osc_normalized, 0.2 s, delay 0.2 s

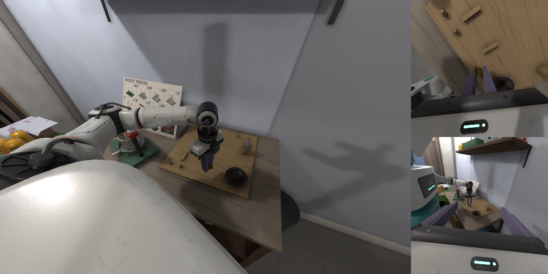R 376 -295 410, 22 96 -18, 97 -23 -6, 128. L 396 293 72, 1 0 -100, 100 -1 1, 18. Base. Head 43 41. Camera 132 57 551, 55 51 -66, 68 -73 0

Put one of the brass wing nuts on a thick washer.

[0.000, 0.000, 0.000, 0.000, 0.000, 0.000, -1.00, -0.072, 0.290, 0.130, 0.006, 0.003, 0.247, 0.99, 0.000, 0.000, 0.000, 0.000, 0.000]
